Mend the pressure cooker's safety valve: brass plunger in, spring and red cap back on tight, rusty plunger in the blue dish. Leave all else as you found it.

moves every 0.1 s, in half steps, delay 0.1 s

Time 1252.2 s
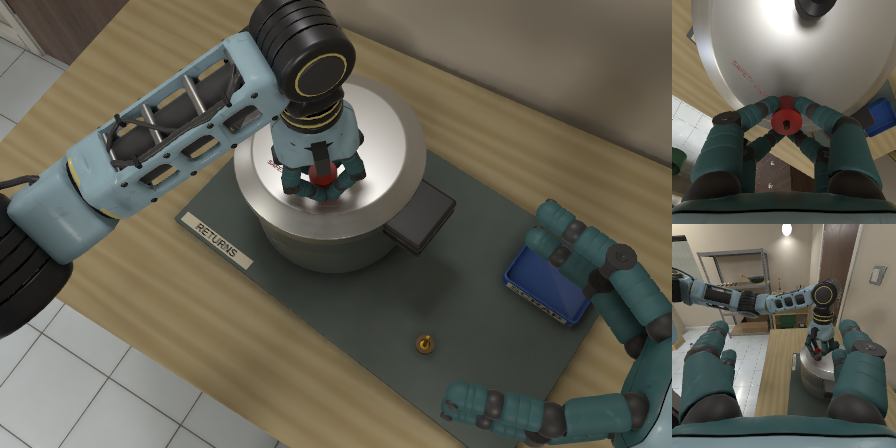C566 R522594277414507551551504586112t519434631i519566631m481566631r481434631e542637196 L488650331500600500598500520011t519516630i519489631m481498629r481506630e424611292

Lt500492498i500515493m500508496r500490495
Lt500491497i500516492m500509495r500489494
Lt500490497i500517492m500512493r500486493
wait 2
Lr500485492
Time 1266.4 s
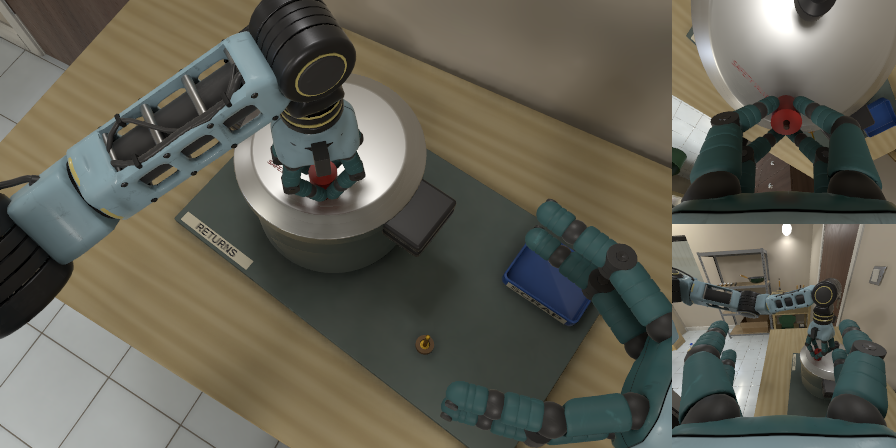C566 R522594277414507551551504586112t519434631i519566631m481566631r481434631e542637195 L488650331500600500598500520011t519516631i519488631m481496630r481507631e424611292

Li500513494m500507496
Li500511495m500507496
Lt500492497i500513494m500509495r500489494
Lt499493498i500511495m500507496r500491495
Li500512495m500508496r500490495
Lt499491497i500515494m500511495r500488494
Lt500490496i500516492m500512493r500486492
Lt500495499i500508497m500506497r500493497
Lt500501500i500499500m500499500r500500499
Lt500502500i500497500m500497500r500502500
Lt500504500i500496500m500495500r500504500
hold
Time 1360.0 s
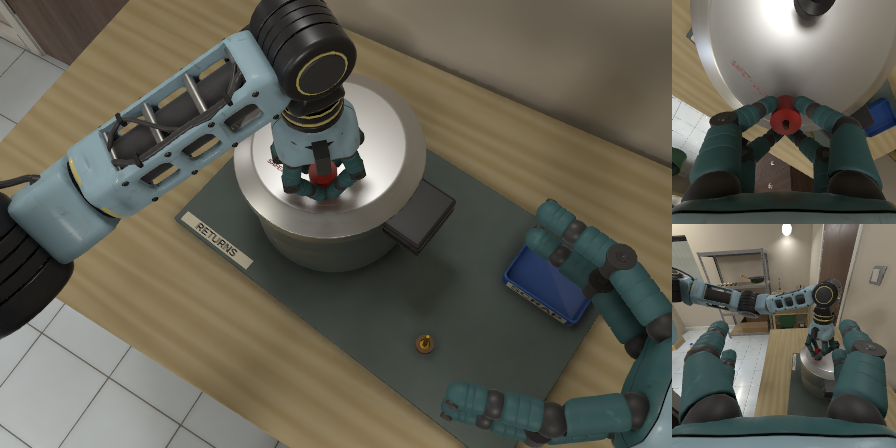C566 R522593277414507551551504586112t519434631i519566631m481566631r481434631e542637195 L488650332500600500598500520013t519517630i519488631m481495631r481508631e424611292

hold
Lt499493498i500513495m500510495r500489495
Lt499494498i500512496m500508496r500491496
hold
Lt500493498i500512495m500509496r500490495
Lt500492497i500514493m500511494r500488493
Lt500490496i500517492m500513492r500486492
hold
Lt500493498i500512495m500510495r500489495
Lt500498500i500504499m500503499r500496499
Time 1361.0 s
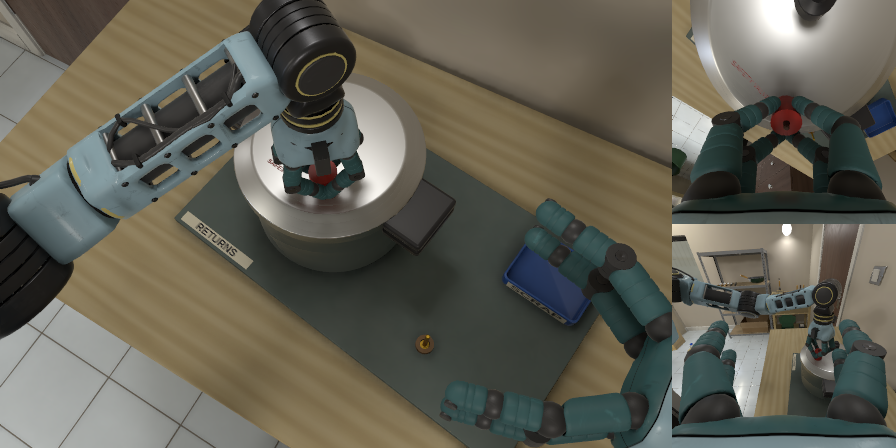C566 R522593277414507551551504586112t519434631i519566631m481566631r481434631e542637195 L488650331500600500598500520013t519517631i519488631m481498630r481505630e424611292

Lt500501500i500499500m500499500r500501500
Lt500503500i500497500m500497500r500503500
Lt500504500i500496500m500496500r500504500
hold
Lt500501500m500497500r500504500
Lt500497500m500497500
Lt500496500r500503500
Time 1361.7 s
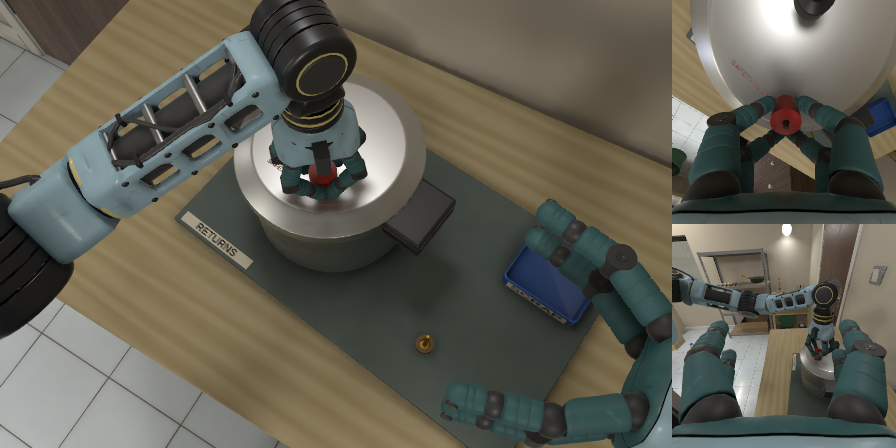C566 R522593277414507551551504586112t519434631i519566631m481566631r481434631e542637195 L488650331500600500598500520020t519520631i519484631m481494629r481509630e424611292

Lr500502500
Lr500501500
Lt500498499m500500501
Lt499501500i500505500m500501502r500499501
hold
Li500505500m500503501r500498501
Li500500499r500496500
Li500500499
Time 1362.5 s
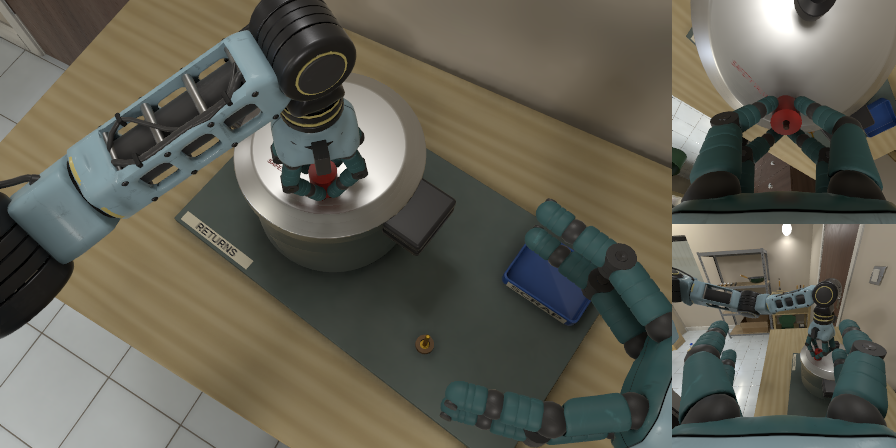C566 R522593277414507551551504586112t519434631i519566631m481566631r481434631e542637195 L488649332500600500598500520016t519518631i519486631m481494632r481509631e424611292

Lr500495500
Lt500499500i500504499m500504499r500497499
Lt500494498i500511496m500511495r500491496
Lt500490496i500517493m500517491r500485492
hold
Lt500493498i500512495m500509495r500490495
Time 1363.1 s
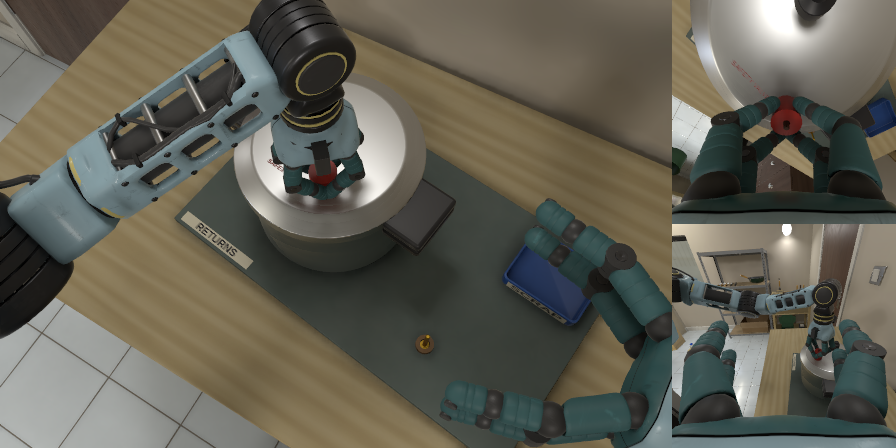C566 R522593277414507551551504586112t519434631i519566631m481566631r481434631e542637195 L488650331500600500598500520011t519516630i519489630m481499630r481505630e424611292

Lt500492498i500513494m500511494r500488494
Lt500494498i500512495m500510495r500490495
Lt500492497i500514494m500511493r500489494
Lt499491497i500515493m500513492r500487493
Li500516493m500514492r500486493
hold
Lt500495498i500511495m500509495r500491495
Lm500509495r500491495
Lt500497499i500505498m500505498r500495498
Lt500499500i500501500m500500501r500500501
Lt500502500i500498500m500498500r500502500
Lt500504500i500496500m500496500r500504500
hold
Lm500496500r500504500
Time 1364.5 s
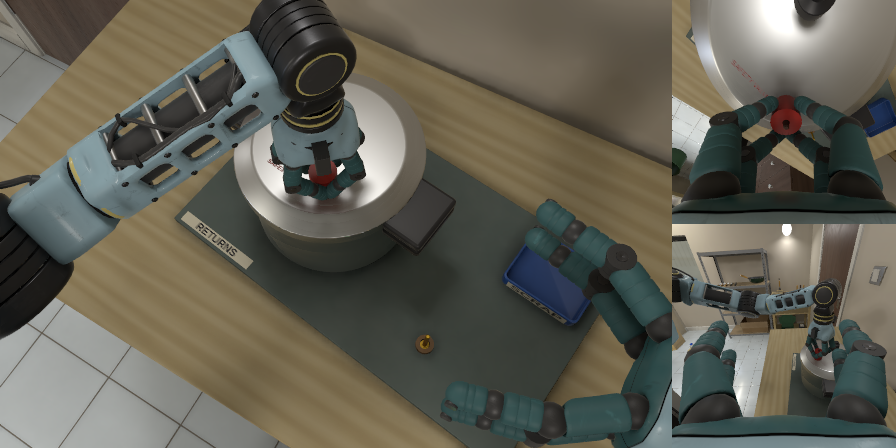C566 R522593277414507551551504586112t519434631i519566631m481566631r481434631e542637195 L488650331500600500598500520018t519519630i519485631m481497630r481507630e424611292

Lt500498500m500497500r500503500
Lt500495500
Lr500502500
hold
Lr500500501
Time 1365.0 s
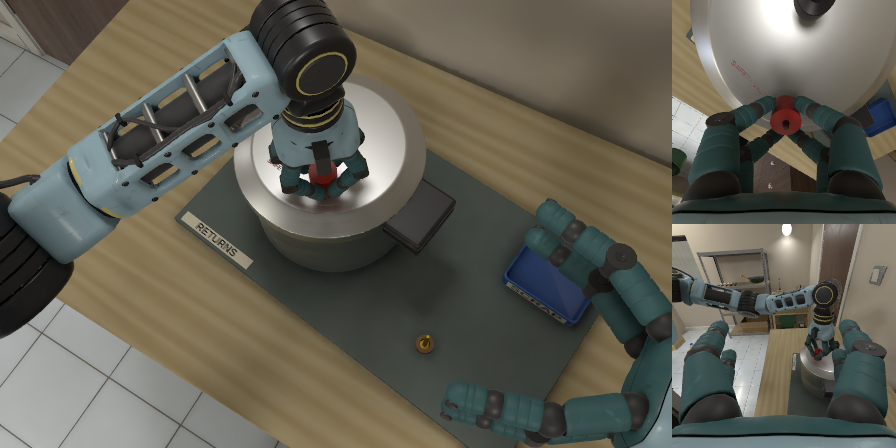C566 R522593277414507551551504586112t519434631i519566631m481566631r481434631e542637195 L488649332500600500598500520017t519517631i519484631m481493630r481511631e424611292

hold
Lt499501500i500504500m500502501r500498501
Lr500497500
Li500504500r500496500
Lt500501500i500499500m500502500r500495500
Li500499500r500495500
Lt500498500i500504499m500503499r500497499
Lt500494498i500511496m500509495r500491495
Lt500492497i500514494m500513493r500487493
Li500512495m500512494
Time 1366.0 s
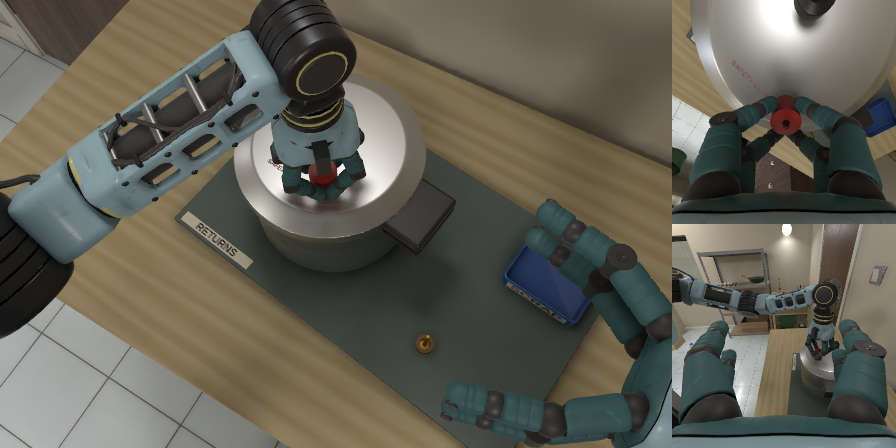C566 R522593277414507551551504586112t519434631i519566631m481566631r481434631e542637195 L488650332500600500598500520013t519517630i519488631m481495631r481508631e424611292

Lt500493498i500512495r500490495
Lt500492497i500514494r500491495
Lt500494498i500511496r500491496
hold
Lt500493498i500512495m500509495r500490495
Lt500491497i500515493m500512493r500487493
Lt499494498i500511495m500509495r500491495
Lt500495499i500509497m500507497r500492497
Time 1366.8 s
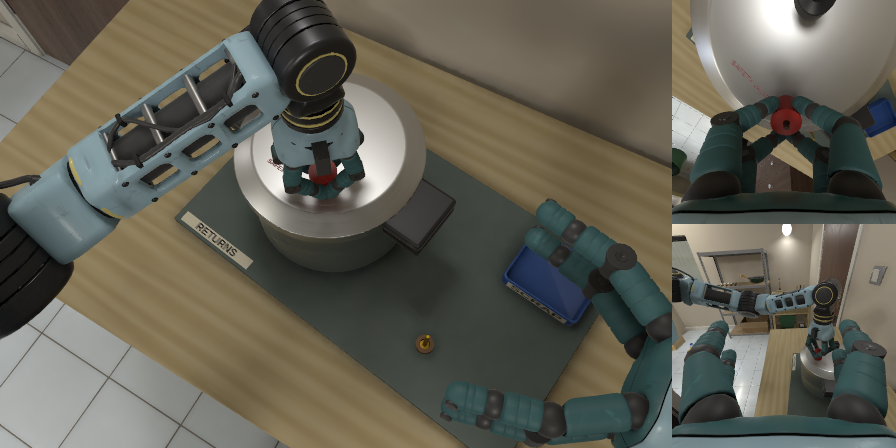C566 R522593277414507551551504586112t519434631i519566631m481566631r481434631e542637195 L488650331500600500598500520011t519516630i519488630m481499629r481505630e424611292

Lt500498500i500503499m500502499r500497499
Lt500501500i500499500m500499500r500501500
Lt500503500i500497500m500496500r500503500
Lt500503500i500497500r500504500
Lr500503500
Lm500498500
Lt500497500m500498500r500502500
Lt500496499r500502500
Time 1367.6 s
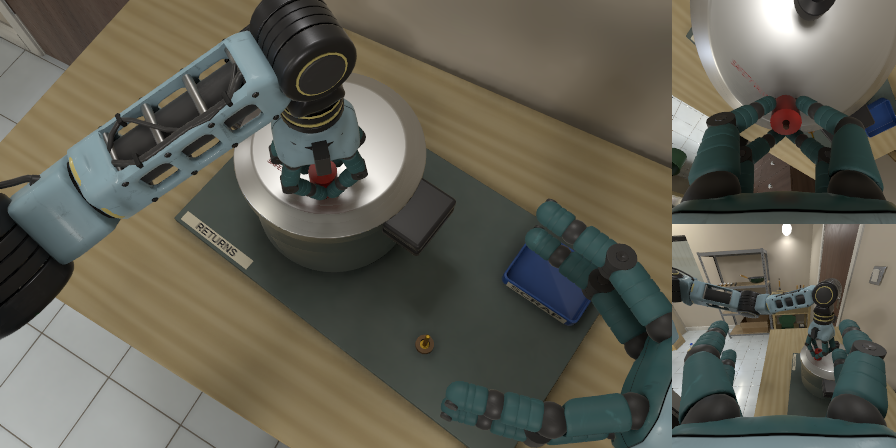C566 R522593277414507551551504586112t519434631i519566631m481566631r481434631e542637195 L488650332500600500598500520017t519517630i519484631m481494629r481510630e424611292

Lr500501500
hold
Lt500498500
Lt499502501i500505500m500500502r500498501
hold
Lm500501502r500497501
Lt500501500i500499500m500502501r500495500
Lt500499500i500502499m500501500r500498499
Lt500494498i500509496m500507496r500492496
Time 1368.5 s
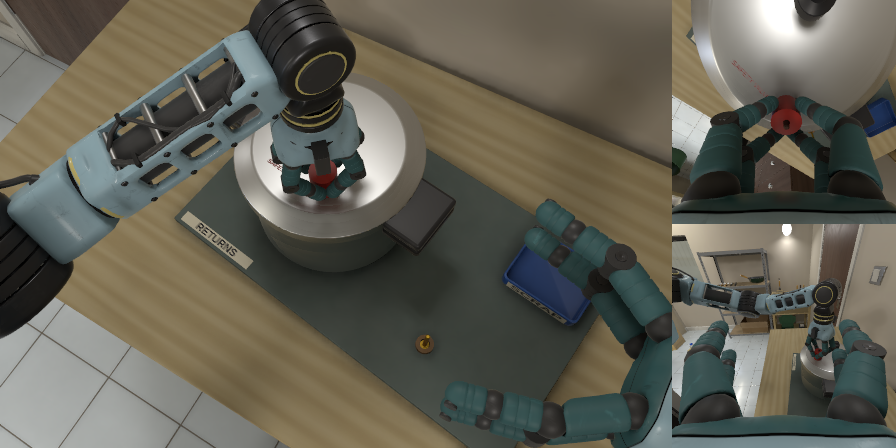C566 R522593277414507551551504586112t519434631i519566631m481566631r481434631e542637195 L488649332500600500598500520016t518518631i519486631m481494631r481509632e424611292

Lt500491497i500515494m500512493r500487493
hold
hold
Lt500493498i500514495m500507497r500491496
Lt500494498i500512495m500508496
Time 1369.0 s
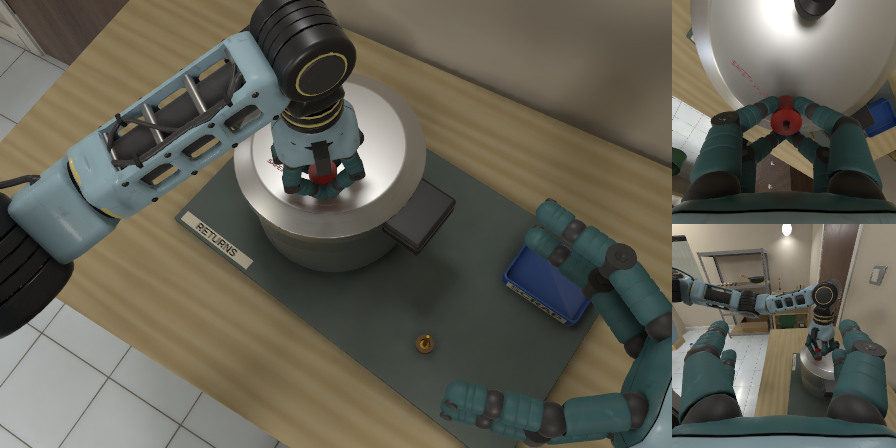C566 R522593277414507551551504586112t519434631i519566631m481566631r481434631e542637195 L488650331500600500598500520014t519518630i519487631m481498629r481506630e424611292

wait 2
Lt500493497i500514494m500509495r500489494
Lt500494498i500511495m500508496r500491495
Lt500498500i500504499m500503499r500497499
Lt500501500i500499500m500499500r500501500
Lt500503500i500497500m500496500r500504500
Lt500503500i500497500
Lr500503500
Lm500498500
Lt500497500
Lt500496500
Lr500501501
Lm500499500
Lt500498499r500501500
Lt499501500i500505500m500500502r500497501
hold
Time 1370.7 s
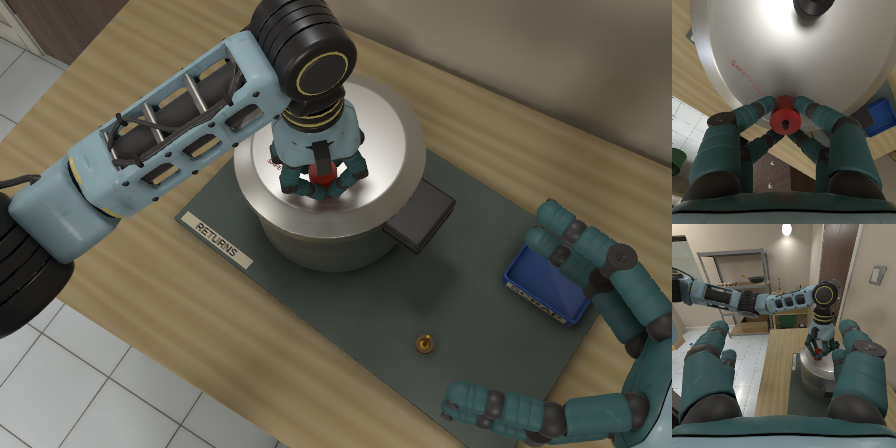C566 R522593277414507551551504586112t519434631i519566631m481566631r481434631e542637195 L488650332500600500598500520016t519517630i519485631m481494629r481510631e424611292

Li500503500m500501502r500496501
Li500502499m500499500r500498499
Lt500495499i500508497m500506497r500492496
Lt500491497i500515493m500512493r500486492
Lt500489496i500518492m500516492r500483491
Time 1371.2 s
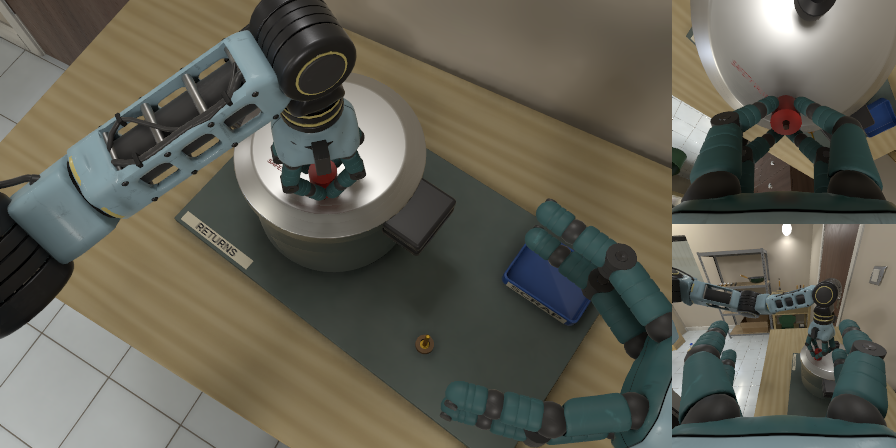C566 R522594277414507551551504586112t519434631i519566631m481566631r481434631e542637195 L488650332500600500598500520012t518516630i519488631m481495630r481507631e424611292

Lt500492497i500515494m500512494r500486493
Lt500493498i500512495m500506497r500492496
Lt500494498m500507497r500491496
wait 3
Lt500495498i500509496m500505497r500493496
Lt500498500i500503499m500502499r500498499
Lt500501500i500499500m500499500r500501500
Lt500503500i500497500m500497500r500504500
Lt500504500i500497500m500496500r500504500
hold
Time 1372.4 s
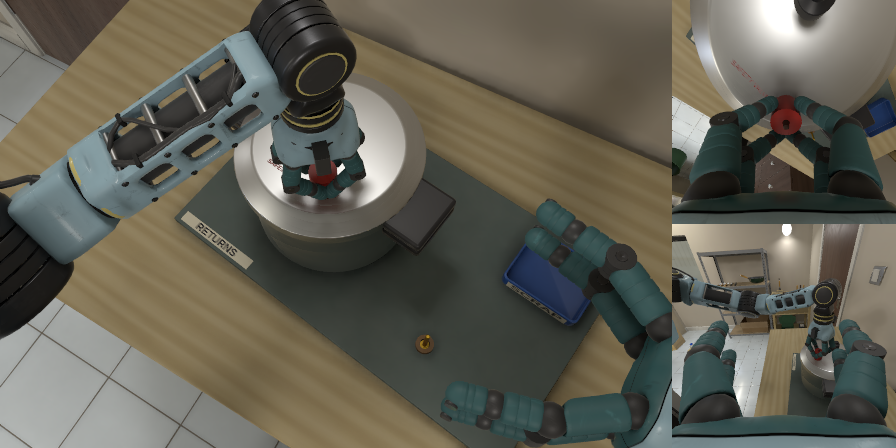C566 R522593277414507551551504586112t519434631i519566631m481566631r481434631e542637195 L488650331500600500598500520019t519520630i519485631m481495629r481508630e424611292

hold
Lt500497500r500502500
Lt500495499m500499500
Lm500499500
Lt500497500
hold
Lt500502501i500505500m500500502r500499502
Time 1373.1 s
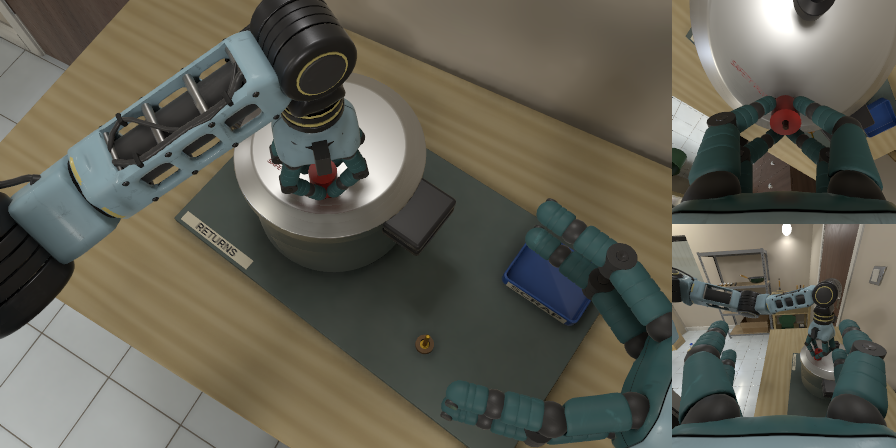C566 R522593277414507551551504586112t519434631i519566631m481566631r481434631e542637195 L488649332500600500598500520016t519517631i519485631m481493629r481510630e424611292

hold
Li500505500m500501502r500497501
Lt500501500i500500499m500503501r500495500
Lt500497499i500506497m500503498r500495497
Lt500492498i500512495m500510495r500489495
Lt500491497i500514494m500511493r500488493
Li500513495m500510495r500488494
Li500513495m500510495
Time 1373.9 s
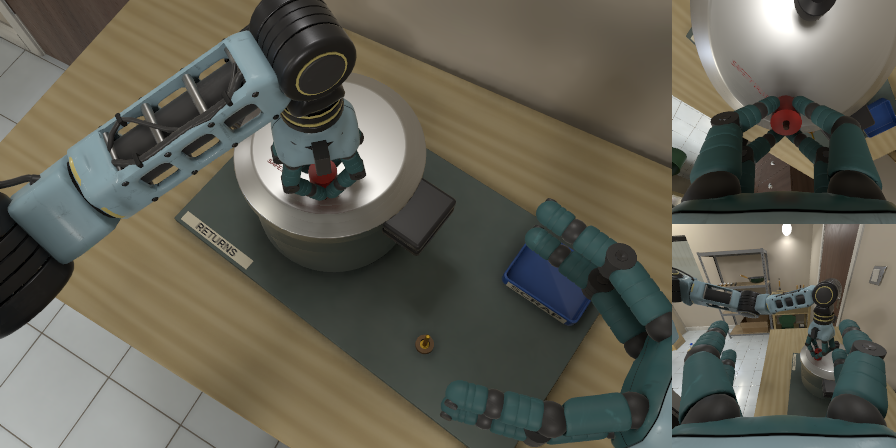C566 R522593277414507551551504586112t519434631i519566631m481566631r481434631e542637195 L488650332500600500598500520011t519516630i519488631m481495630r481507631e424611292

Li500514495r500490496
Lr500492496
Lt499494498r500491495
Lr500490495
Li500513494
hold
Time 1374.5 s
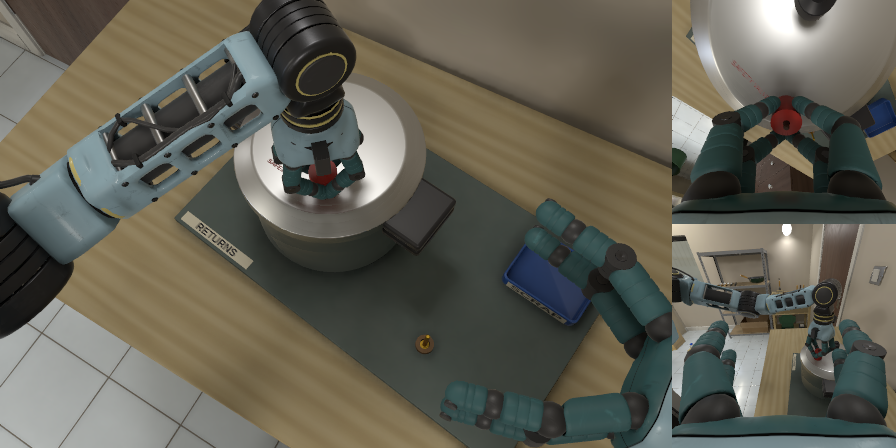C566 R522593277414507551551504586112t519434631i519566631m481566631r481434631e542637195 L488650332500600500598500520011t519516630i519489631m481498629r481505630e424611292

Lt500497499i500507497m500504498r500495498
Lt501500500i500500501m500501500r500501500
Lt500502500i500498500m500498500r500503500
Lt500504500i500496500m500496500r500504500
hold
Lm500497500r500503500
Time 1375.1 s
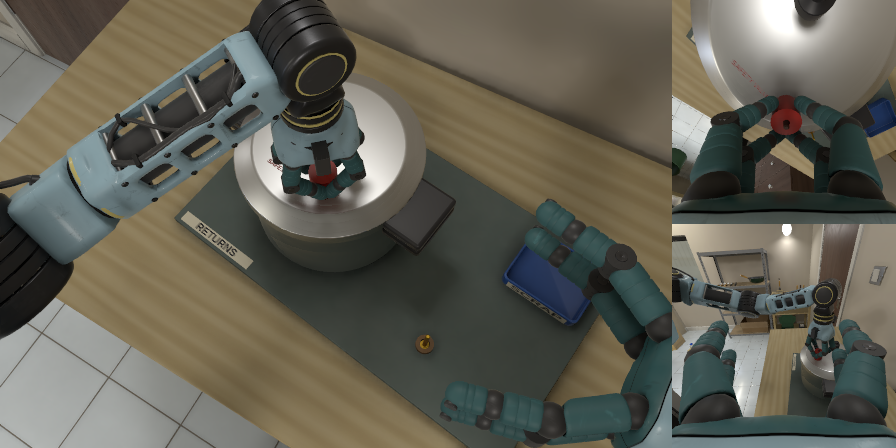C566 R522593277414507551551504586112t519434631i519566631m481566631r481434631e542637195 L488650331500600500598500520018t519519630i519485631m481496629r481507630e424611292

Lt500499500m500498500r500503500
Lt500495500r500502500
hold
hold
hold
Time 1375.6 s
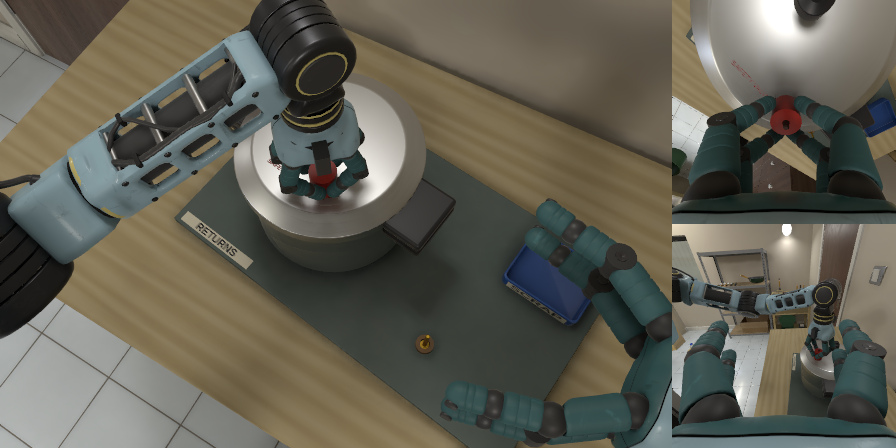C566 R522593277414507551551504586112t519434631i519566631m481566631r481434631e542637195 L488650332500600500598500520016t519517631i519484631m481493629r481510630e424611292

hold
Lt499501501i500506500m500500502r500499502
hold
Li500506500m500501502r500498501
Li500500499m500503501r500495500
Lt500496499i500505498m500502499r500496499
Lt500492497i500512495m500508496r500490496
Lt500490496i500516493m500511493r500488493
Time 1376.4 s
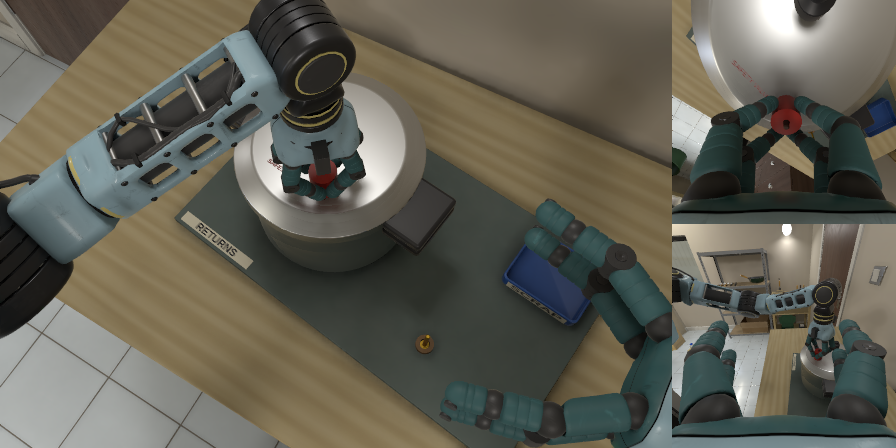C566 R522594277414507551551504586112t519434631i519566631m481566631r481434631e542637195 L488649332500600500598500520013t519516631i519487631m481494631r481508631e424611292

Li500515494m500511494r500488494
Lr500488494
Li500515494m500507497r500491496
Lm500506497
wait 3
Lt500494498i500511495m500505498r500494497
Lt500498499i500504498m500502499r500498499
Lt500501500i500499500m500499500r500501500
Lt500503500i500497500m500497500r500503500
Lt500504500i500496500m500496500r500504500
hold
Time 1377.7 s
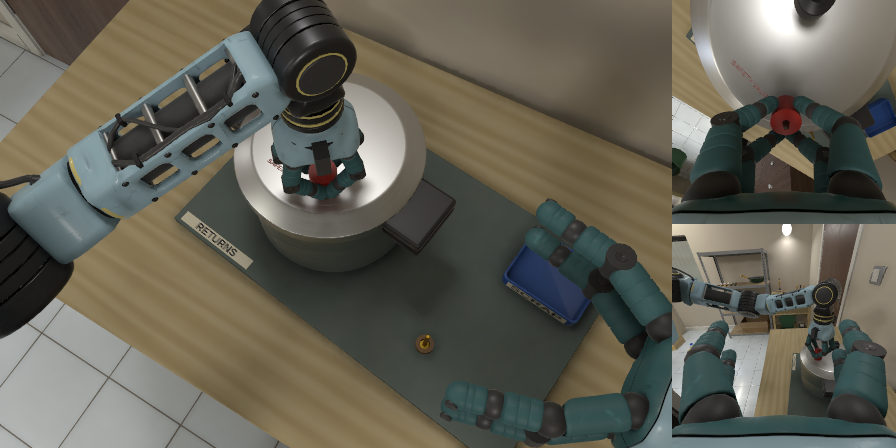C566 R522593277414507551551504586112t519434631i519566631m481566631r481434631e542637195 L488650331500600500598500520016t519518631i519486631m481496629r481507630e424611292

Lm500497500r500503500
Lt500498500m500498500
Lt500496500m500498500r500502500
Lm500499500
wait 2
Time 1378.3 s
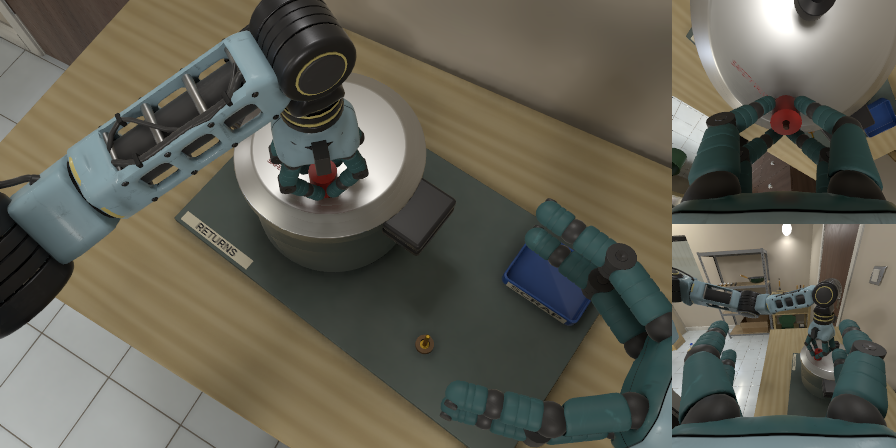C566 R522593277414507551551504586112t519434631i519566631m481566631r481434631e542637195 L488650332500600500598500520018t519517631i519483631m481492629r481510630e424611292

Lt499500500i500506500m500501502r500499502
hold
Lt500501500r500498501
Li500500499m500504500r500495500
Lt500499500i500503499m500501500r500498500
Lt500495499i500510497m500507497r500492497
Lt500491497i500515494m500511494r500487493
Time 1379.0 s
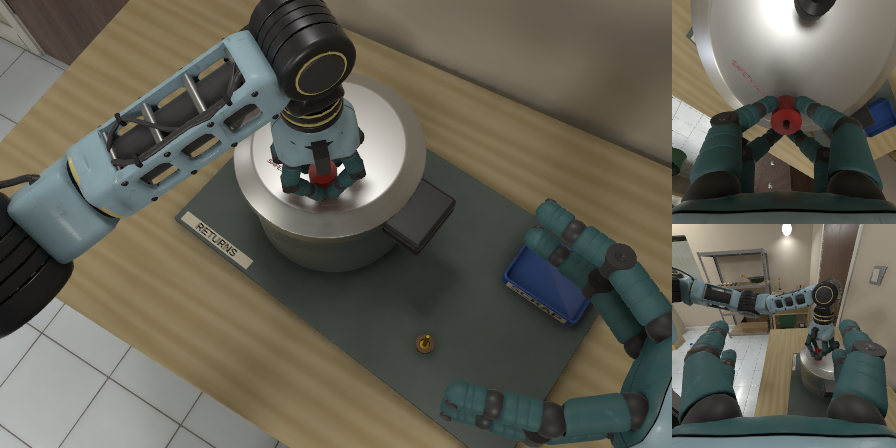C566 R522593277414507551551504586112t519434631i519566631m481566631r481434631e542637195 L488650332500600500598500520012t519516631i519488631m481495630r481508631e424611292

Lm500511494
Lt500492497i500514494m500511495r500487494
Lr500488494
Li500515494m500507497r500492496
Li500514494m500507496r500491495
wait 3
Lt500495498i500511496m500506497r500493497
Lt500498500i500504499m500502499r500498499
Lt500501500i500499500m500499500r500501500
Lt500503500i500497500m500497500r500503500
Lt500504500i500496500m500496500r500504500
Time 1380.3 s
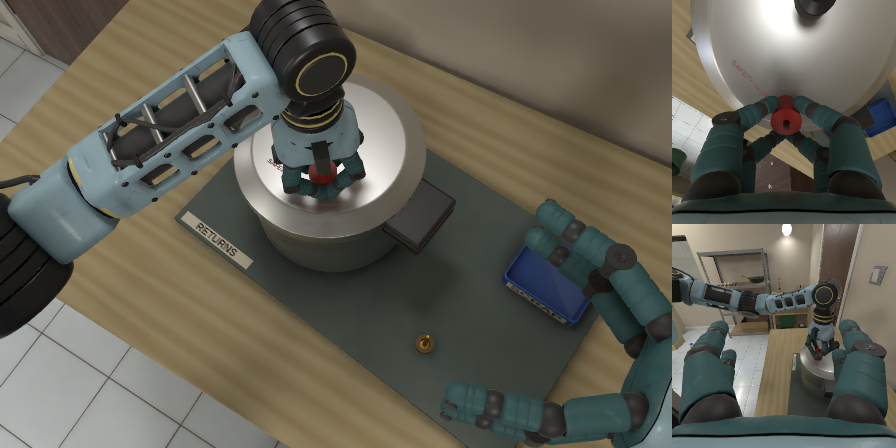C566 R522593277414507551551504586112t519434631i519566631m481566631r481434631e542637195 L488650331500600500598500520015t519518631i519487632m481497629r481506630e424611292

hold
Lt500501500
Lt500497499m500498500r500502500
Lt500496499
Lt500496500
hold
Lr500501500
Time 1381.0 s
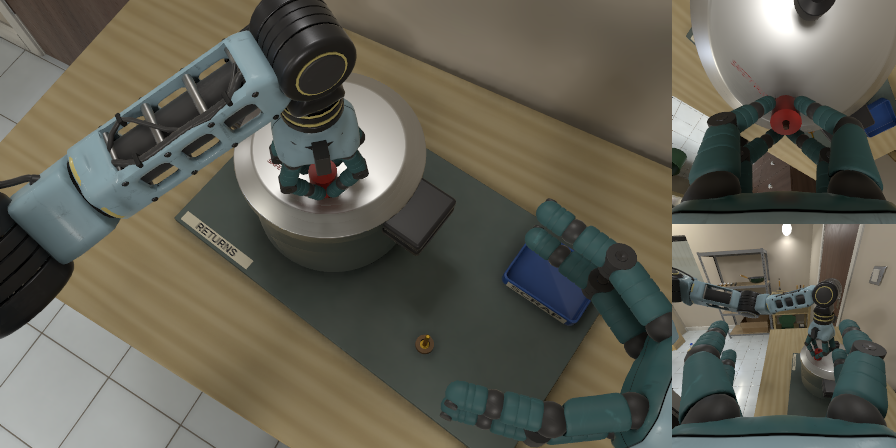C566 R522593277414507551551504586112t519434631i519566631m481566631r481434631e542637195 L488649332500600500598500520016t519517631i519485632m481493629r481510630e424611292

Lt499502500i500507499m500500502r500499501
hold
Lm500501502
Li500500499m500503501r500497501
Lt500501500
Lr500495500
Lt500499500i500504499m500504498r500497498
Lt500494498i500511496m500510494r500491495
Lt500490497i500518493m500517491r500485492
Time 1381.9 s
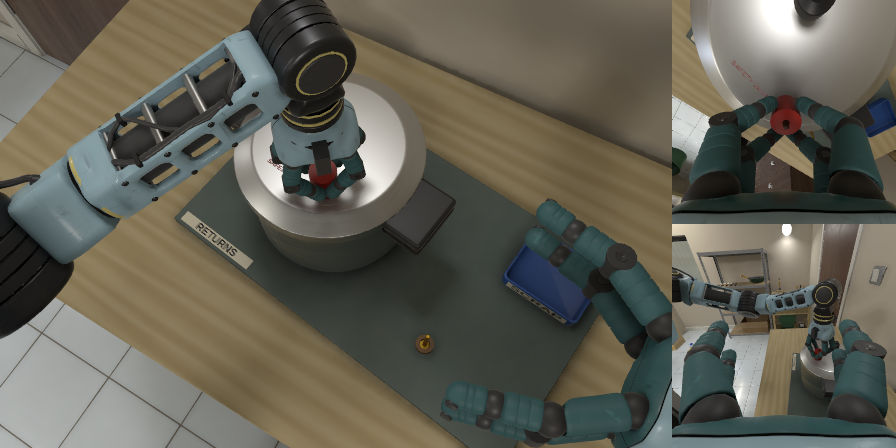C566 R522593277414507551551504586112t519434631i519566631m481566631r481434631e542637195 L488650332500600500598500520016t518519631i519487631m481494631r481508631e424611292

Li500516493m500515492
Lt500494498i500513494m500509496r500490495
Lt500493498i500514494m500510494r500488494
Lt500494498i500512495m500509495r500490495
Lt500493498i500514494m500510494r500488494
Lt500492497i500516493m500512493r500487493
Lt500491497i500517492m500513493r500486492
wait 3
Lt500496499i500509497m500507497r500493497
Lt500501500i500501500m500500499r500500501
Lt500502500i500498500m500498500r500502500
Lt500503500i500497500m500496500r500504500
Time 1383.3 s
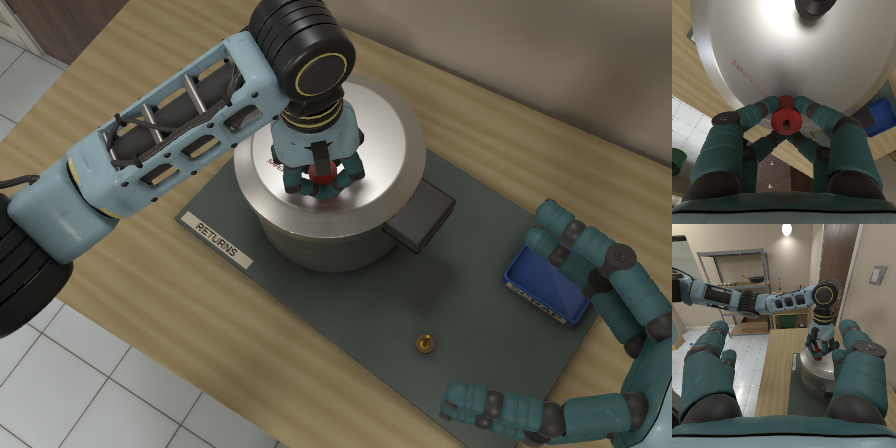C566 R522593277414507551551504586112t519434631i519566631m481566631r481434631e542637195 L488650331500600500598500520015t519518630i519487631m481498629r481506630e424611292

hold
Lm500497500
Lt500498500i500499499m500498500r500503500
Lt500495500i500500499r500502500
hold
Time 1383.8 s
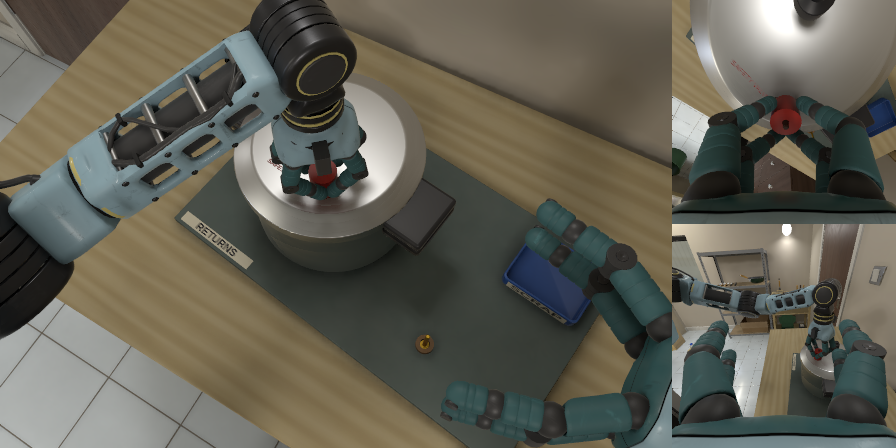C566 R522593277414507551551504586112t519434631i519566631m481566631r481434631e542637195 L488650332500600500598500520018t519519630i519485631m481495629r481510630e424611292

hold
Lt500497499m500501500r500499500
hold
Lt499501501i500503501m500501502r500498502
Lt499502501r500498501
Li500499501m500501501r500497501
Li500498500r500495500
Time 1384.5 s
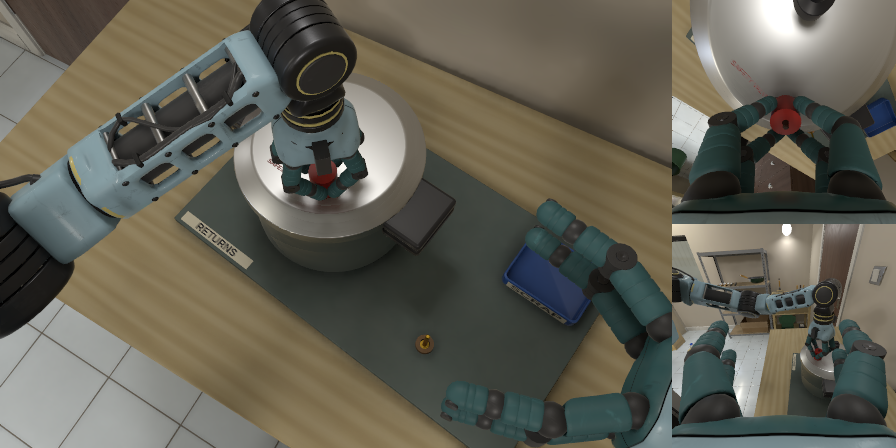C566 R522593277414507551551504586112t519434631i519566631m481566631r481434631e542637195 L488649332500600500598500520017t518518631i519485632m481495631r481510632e424611292

Lt500497499i500504498m500503498r500496498
Lt500493498i500512496m500509496r500490495
Lt500491497i500515494m500513493r500487493
Li500513495r500488494
Lm500512494
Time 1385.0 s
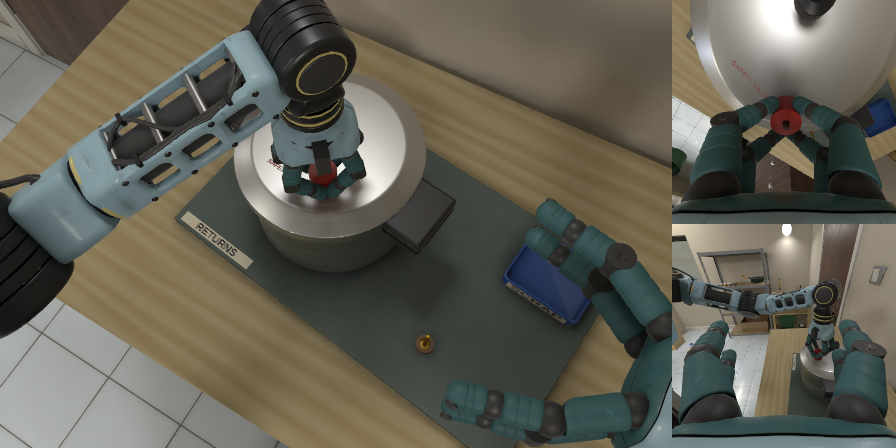C566 R522593277414507551551504586112t519434631i519566631m481566631r481434631e542637195 L488650332500600500598500520012t519516631i519488630m481499629r481505630e424611292

Lt500492497i500512495m500510495r500490495
Li500511496m500509496r500491496
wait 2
Li500512495
Lt500495499i500509497m500507497r500493497
Lt500498500i500503499m500502499r500498499
Lt500501500i500499500m500499500r500501500
Lt500503500i500497500m500496500r500503500
Lt500504500i500496500m500496500r500504500
hold
Lm500497500r500503500
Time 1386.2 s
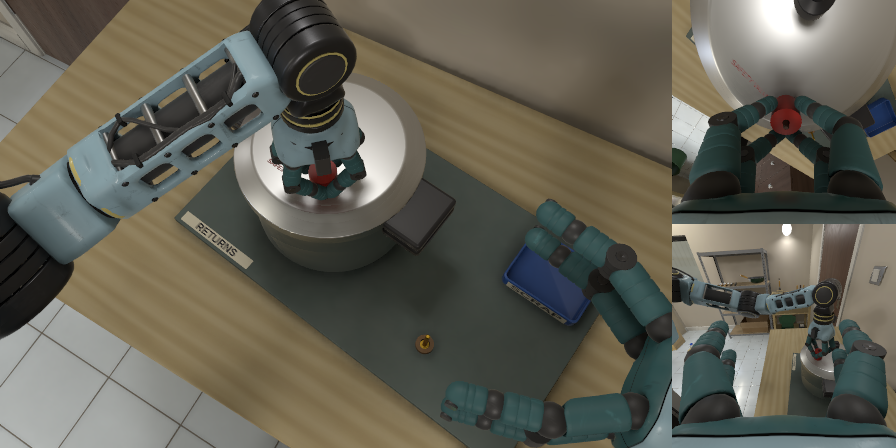C566 R522593277414507551551504586112t519434631i519566631m481566631r481434631e542637195 L488650331500600500598500520019t519520631i519484631m481496630r481508630e424611292

Lt500497500r500502500
Lt500495499m500498500r500502500
hold
hold
hold
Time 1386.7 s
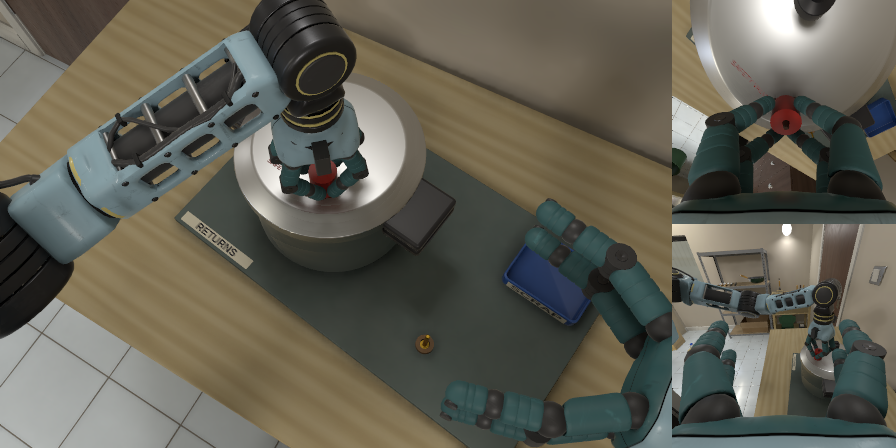C566 R522593277414507551551504586112t519434631i519566631m481566631r481434631e542637195 L488650332500600500598500520018t519517630i519483631m481493630r481511630e424611292

Lt499501500i500505500m500502501r500498501
Lt499502501
Li500505500m500503501r500497501
Li500501500r500496501
Lr500495500
Lt500497499i500505498m500504498r500496498
Lt500492497i500512495m500510494r500490494
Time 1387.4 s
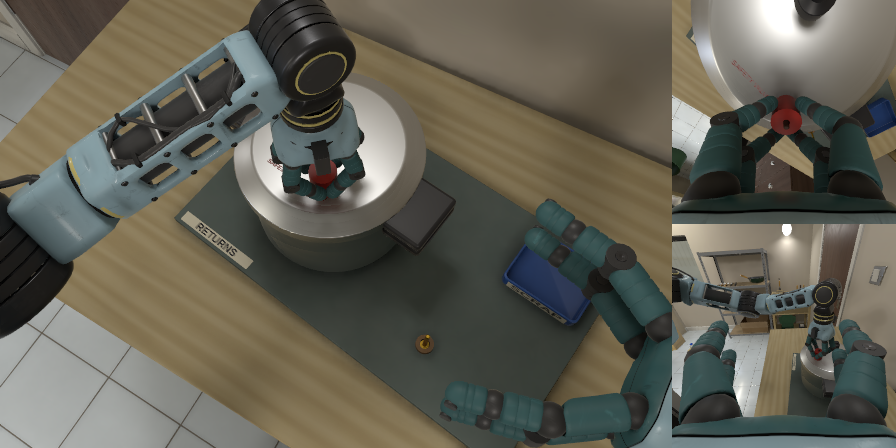C566 R522593277414507551551504586112t519434631i519566631m481566631r481434631e542637195 L488649332500600500598500520015t518518631i519487631m481495631r481508632e424611292

Lt500488496i500518492m500517491r500484491
Lt500492498i500513495m500512494r500488494
Lt500493497i500514494m500508496
Lt500494498i500512495m500508496
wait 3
Lt500495499i500509497m500506497r500493497
Lt500498500i500503499m500502499r500498499
Lt500501500i500499500m500499500r500501500
Lt500503500i500497500m500497500r500503500
Lt500504500i500497500m500496500r500504500
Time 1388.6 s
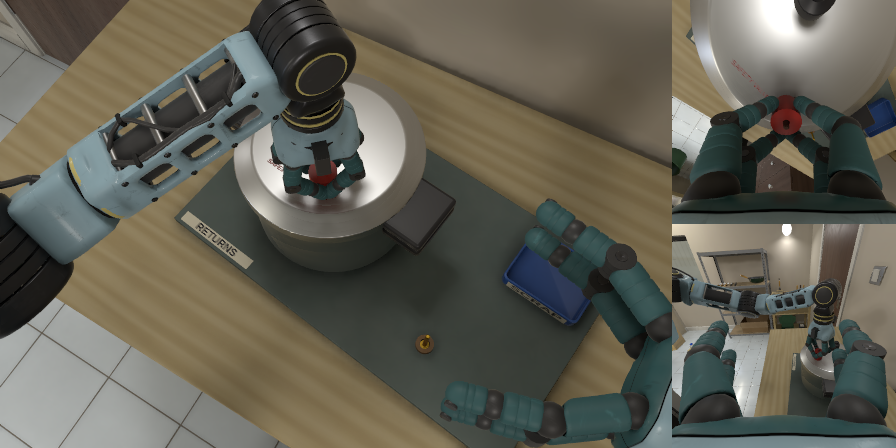C566 R522593277414507551551504586112t519434631i519566631m481566631r481434631e542637195 L488650331500600500598500520016t519518631i519486631m481497630r481506630e424611292

hold
Lt500501500m500497500r500503500
Lt500496500
hold
Lr500501500
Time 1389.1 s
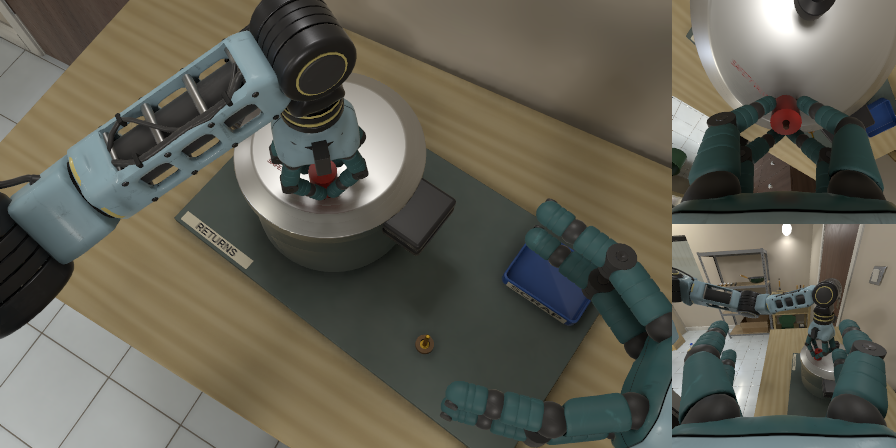C566 R522593277414507551551504586112t519434631i519566631m481566631r481434631e542637195 L488650332500600500598500520018t519519631i519484631m481494629r481510630e424611292

Lt500498499
Lt500498499
Lt499500500i500505500m500501502r500499502
hold
Lt500501500i500505500m500502501r500497501
Li500500499r500495500
Lt500497499i500505498m500503498r500496498
